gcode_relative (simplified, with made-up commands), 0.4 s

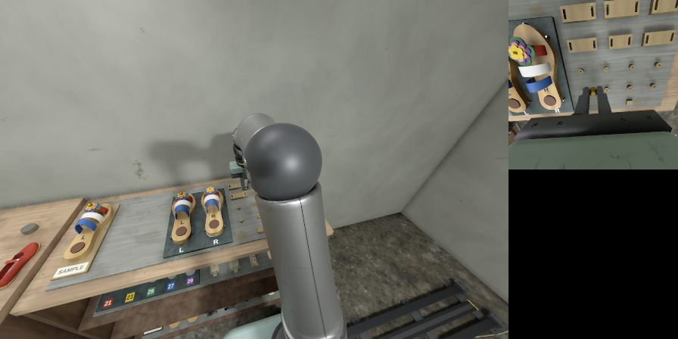R 523 40 148, 0 0 -100, 2 -100 0, 13. Base. Camera 17 129 625, 77 -19 -60, -24 -97 0

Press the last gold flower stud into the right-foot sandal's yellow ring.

G91 G1 X42.5 Y81.6 Z-0.8 A0.0 B0.0 C0.0 S0.0
